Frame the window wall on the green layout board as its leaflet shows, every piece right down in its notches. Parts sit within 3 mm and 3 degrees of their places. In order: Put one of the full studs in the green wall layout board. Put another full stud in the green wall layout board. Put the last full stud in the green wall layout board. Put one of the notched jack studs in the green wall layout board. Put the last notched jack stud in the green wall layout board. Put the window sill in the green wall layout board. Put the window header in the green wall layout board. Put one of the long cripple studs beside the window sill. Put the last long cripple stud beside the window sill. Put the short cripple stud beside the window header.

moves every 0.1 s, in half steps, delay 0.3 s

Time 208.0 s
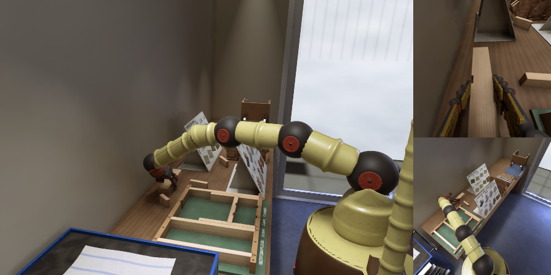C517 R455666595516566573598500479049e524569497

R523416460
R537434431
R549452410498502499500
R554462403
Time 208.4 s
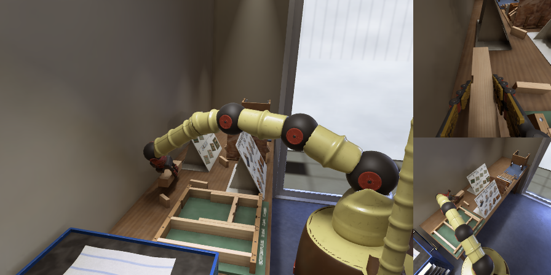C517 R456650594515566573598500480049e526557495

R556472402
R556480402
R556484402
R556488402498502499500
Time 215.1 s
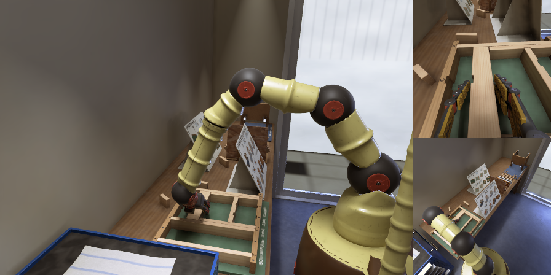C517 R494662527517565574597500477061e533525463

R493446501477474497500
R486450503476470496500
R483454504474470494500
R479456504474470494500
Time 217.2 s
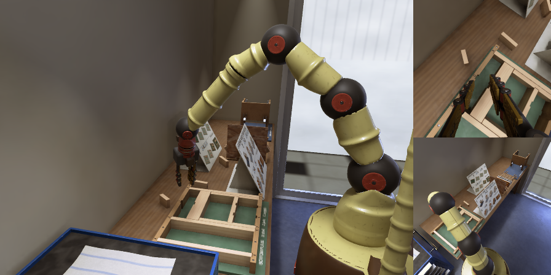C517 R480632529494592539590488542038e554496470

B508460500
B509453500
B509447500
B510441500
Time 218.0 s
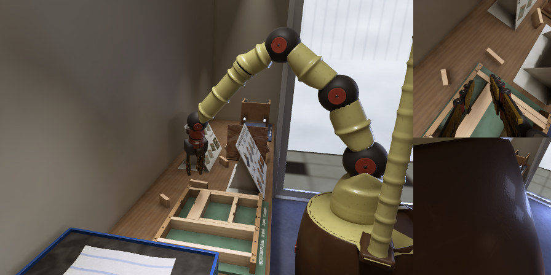C517 R489632558494592539590488542038e563496499

B514425500
B514424500
B514424500
B513425500
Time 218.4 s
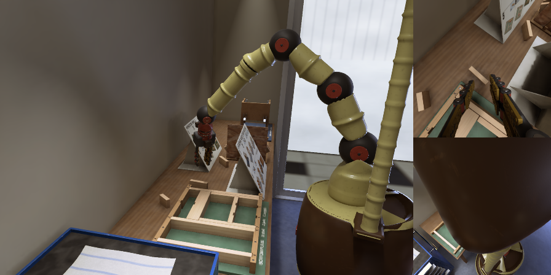C517 R498632586494592539590488542038e572497527

B513426500
B513428500
B512432500
B511436500
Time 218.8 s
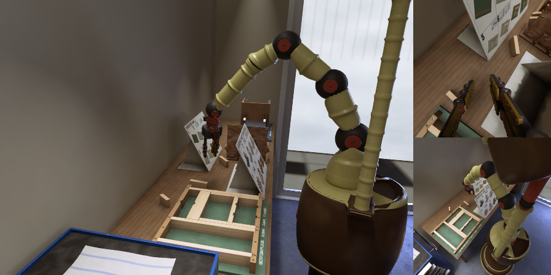C517 R508632619494592539590488542038e583496564

B511441499
B510446500
B509452500
B507458500
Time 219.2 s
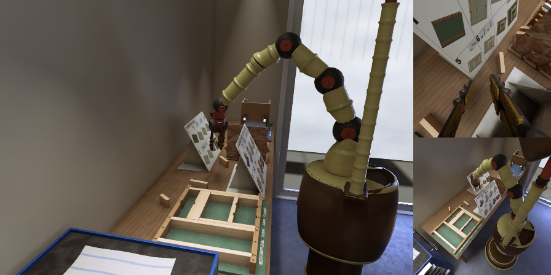C517 R515632643494592539590488542038e589496583

B506465500
B505472500
B504480500
B502488500
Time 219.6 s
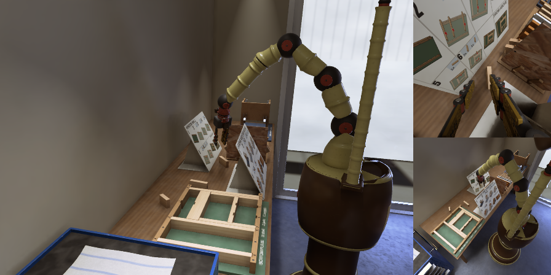C517 R521632663494592539590488542038e595496603

hold
hold
hold
hold
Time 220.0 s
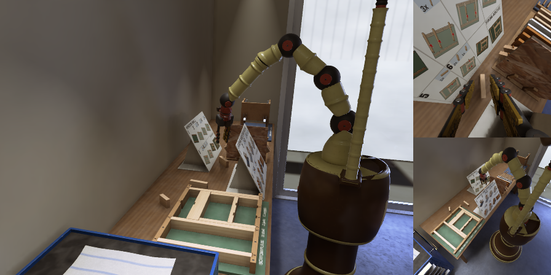C517 R524632672494592539590488542038e598496612

hold
R507520503
R512540503
R512546503
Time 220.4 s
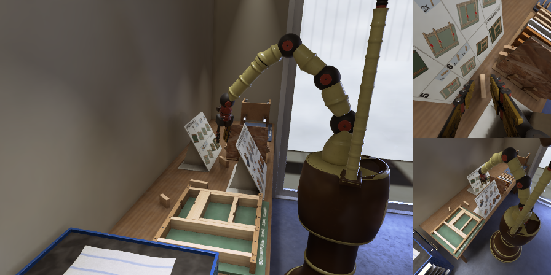C517 R524632671494592539590488542038e598496612

R506532502500500500500
R502514501
hold
hold
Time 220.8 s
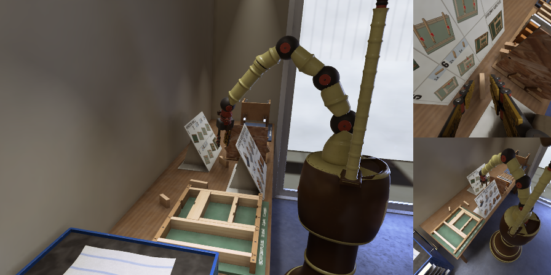C517 R525640672494592539590488542038e595500614

hold
hold
R505524498
R508548497
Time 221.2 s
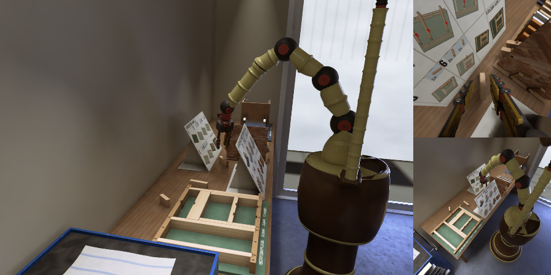C517 R525641672495592539590488542038e595501614

R512566496498498499500
R509560499
R511556500
R510550502
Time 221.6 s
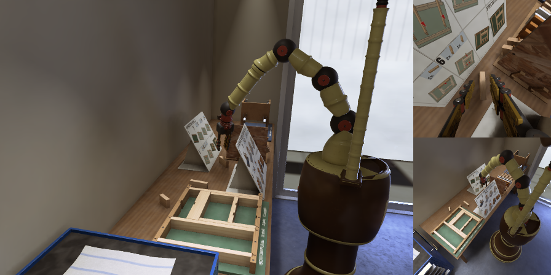C517 R526646671495592539590488541038e593503615

R507542503
R508540501
R506528500
R506518500
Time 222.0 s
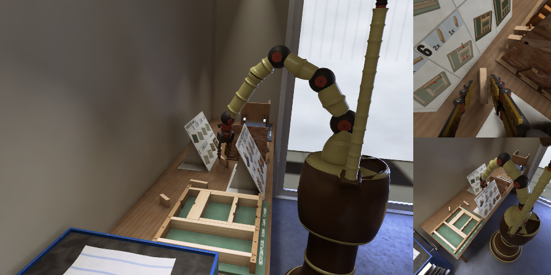C517 R527659671495592538590488542038e587512618

R504506502
hold
hold
R502496501500500500471
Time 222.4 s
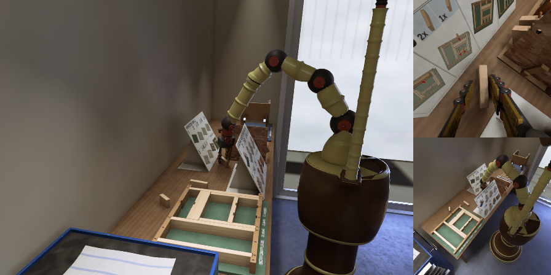C517 R528665672495592538590487542038e586514619

hold
hold
R503498499
hold
hold
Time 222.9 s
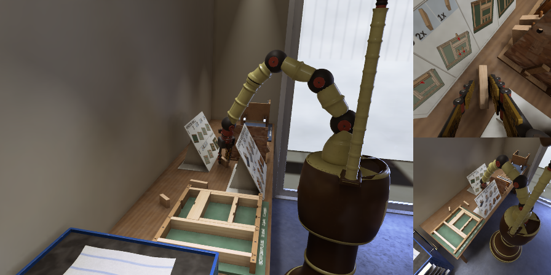C517 R528665672495592538590487542038e586515619

hold
hold
hold
hold
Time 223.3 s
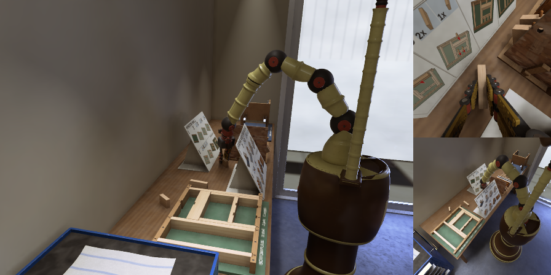C517 R528665672495592538590488542019e586515619

hold
hold
R500472500
R496444498
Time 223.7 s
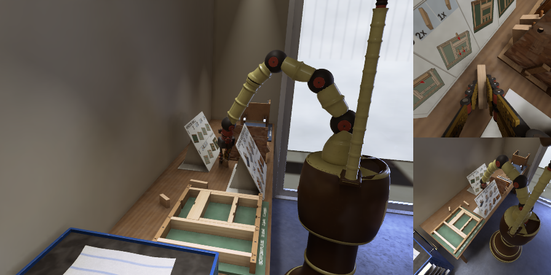C517 R528665672495592538590487542018e586515619

R490420494501498503500
R487416484500496500500
R468418467500492500500
R451428447499488502500
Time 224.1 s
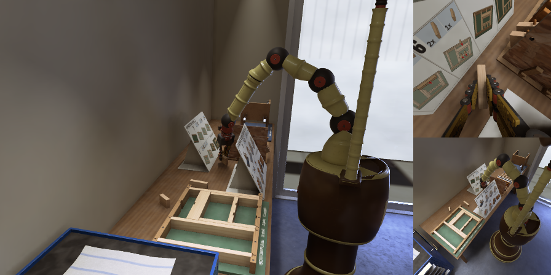C517 R527659671494592538590488542018e588512618

R439446429501484503500
R434456420499484502500
R434466414499484502500
R438472411498484504500
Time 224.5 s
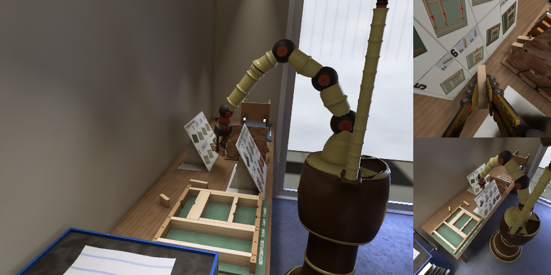C517 R518643661490592538586489550018e592501609

R444476407498484504500
R447476404497484503500
R455480401497484501500
R463484398497484501500
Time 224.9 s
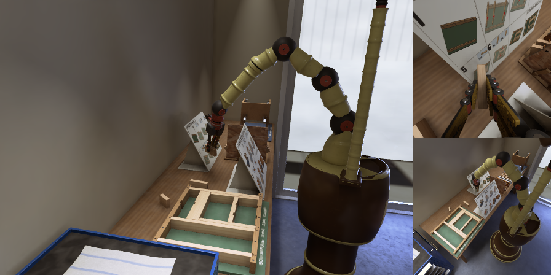C517 R505637643485592537580490559018e590500600

R471486393497484503500
R479484389497484503500
R490488390497484501500
R497490388497484501500
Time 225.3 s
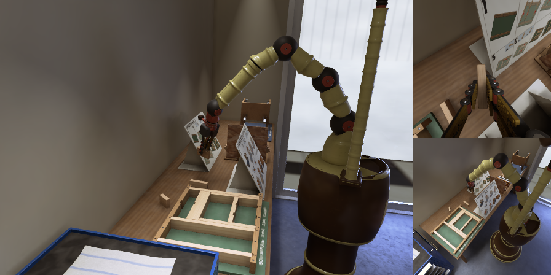C517 R497634624481592534574491566018e588500592

R507492390496484500500
R514492389495484502500
R524496391496484500500
R530498391497484501500
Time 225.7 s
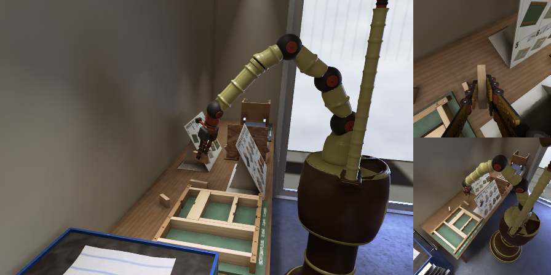C517 R495633601476592531567492574018e590498582

R536498394497484501500
R542500394496484500500
R548500396496484500500
R551502398496484500500
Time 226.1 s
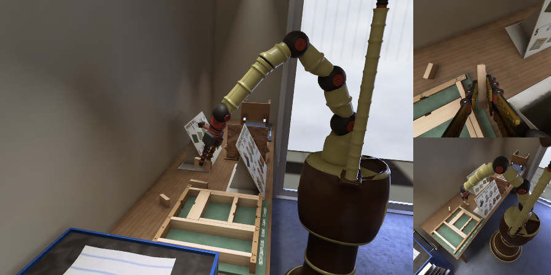C517 R500632579472592527558494581018e594495573

R554504401496484498500
R556506402496484498500
R560508404494484498500
R564508405494484498500
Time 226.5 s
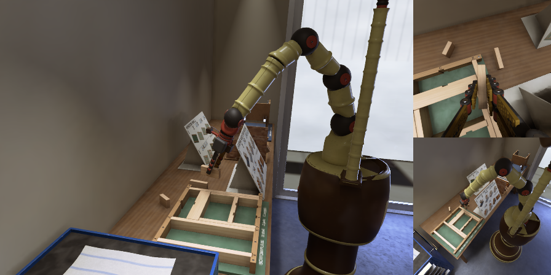C517 R509633558469593522548496587018e600493564

R566510409496484498500
R566512409496484498500
R566516409496484498500
R568522411494484498500
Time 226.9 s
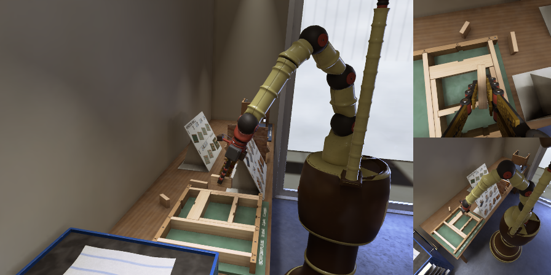C517 R521635538468593516538497592018e606491557

R564530420494486498500
R556534433495486496500
R541536454497490497500
R525530471497492497500
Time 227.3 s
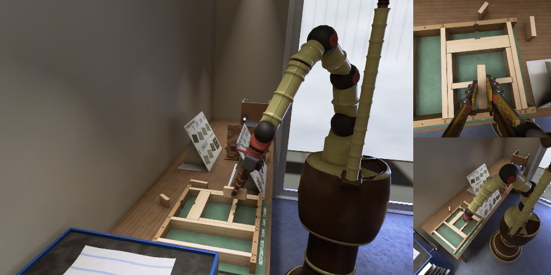C517 R535639520467594511528499596018e611491549

R512516488
hold
R504496502
hold
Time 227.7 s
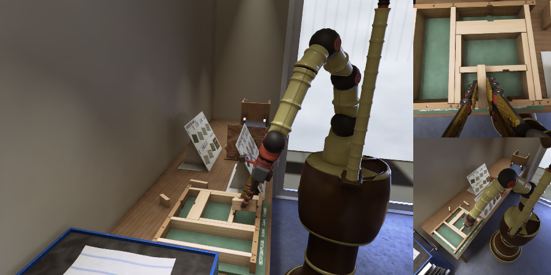C517 R542647511468595507521500598018e611494543

hold
R504498500
R506502500500502500500
R507506499497504501500
R507508499497504501500
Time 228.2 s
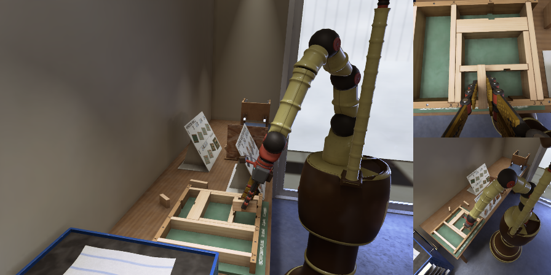C517 R542647511468595507521500598018e611495543

R504508500
R504508500
R504508502
R502506501499500497500
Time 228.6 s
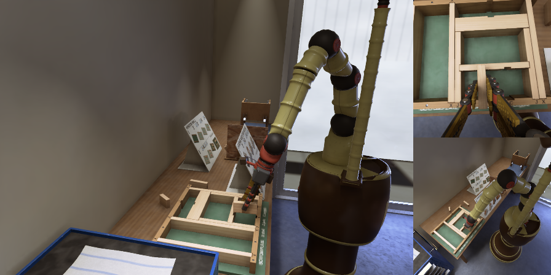C517 R543649511468595506523501597018e611495542

R500504500500500496500
R500502496500498496500
R500502496499498497500
R498498499498502499500
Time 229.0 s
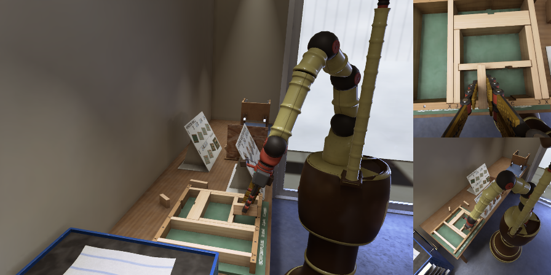C517 R543651511469595506523501597018e610497541

R499500502499504502500
R502502501501502507500
R506504502502498510500
R507502505502494512500
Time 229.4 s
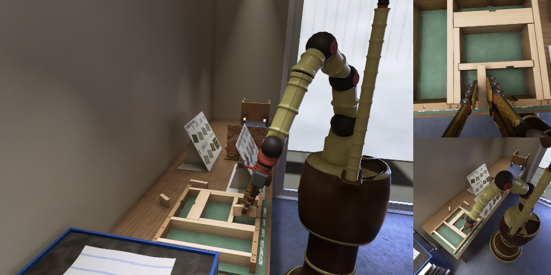C517 R542652510471596506524501597018e608497541

R508504508501492509500e502510494
R508508506502496505500
R506508500
R505510498502504501500
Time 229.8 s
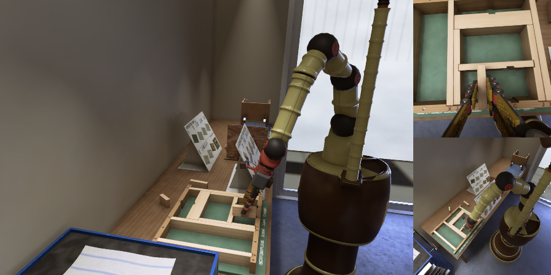C517 R542653510465594506522502597018e610499541

hold
R503498499
R503496499499500502500
hold
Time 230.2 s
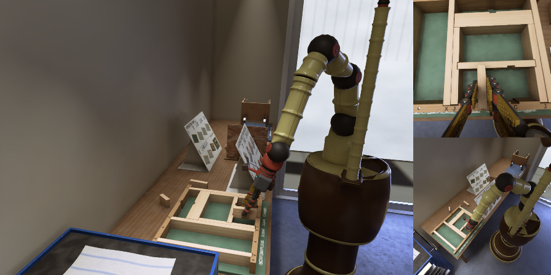C517 R543655510464593507522501597018e610500539

hold
R503510499498500495500
R503522499496500490500
R503532499496502490500
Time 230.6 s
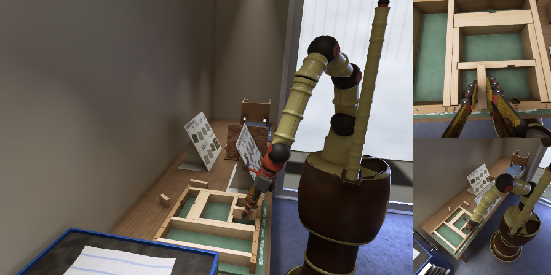C517 R543655510463593508523501597018e610500539

R504530500
R505522498500500500500
R505512498500500500512
hold
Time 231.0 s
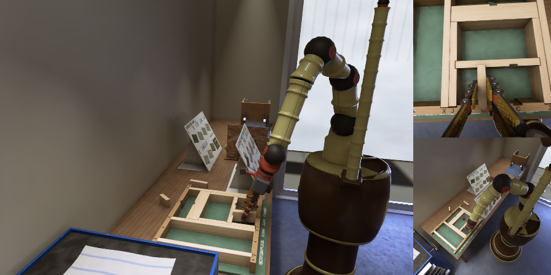C517 R543659510469595506523501597018e605502538

R506502500
hold
hold
hold
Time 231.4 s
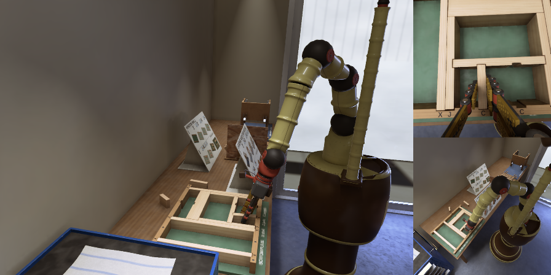C517 R543662510468595507523500597018e604504537

hold
hold
hold
hold
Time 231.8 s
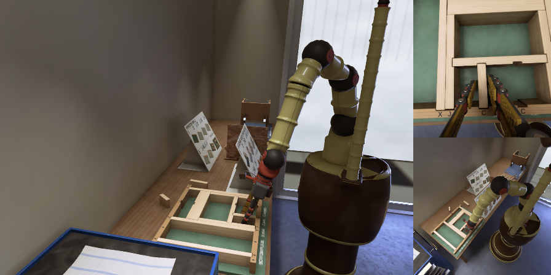C517 R543663510469595507523501597030e604505537

R502472501499500502504
R501446503
R492424508
R483422521
R458432539502502501500
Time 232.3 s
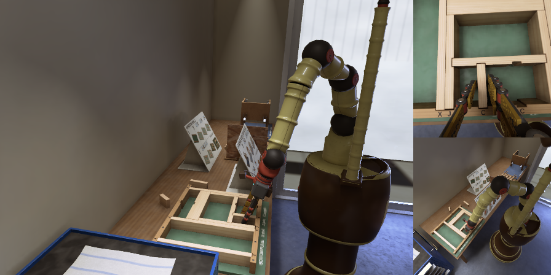C517 R543661510469595507523501597030e605504537

R437448556501504503500
R424464568
R422470572501504503500
R423472574503504503500
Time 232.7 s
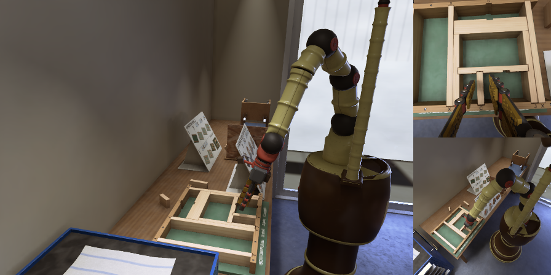C517 R539647514468595506523502597034e609494544

R427474576
R429478577503502503500
R428480578
R431482582503504503500
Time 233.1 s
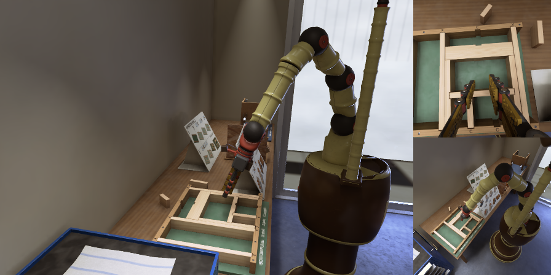C517 R523641528467594507526501597034e603493552

R434482585
R441484590501504503500
R445484594501504503500
R455488598503504503500
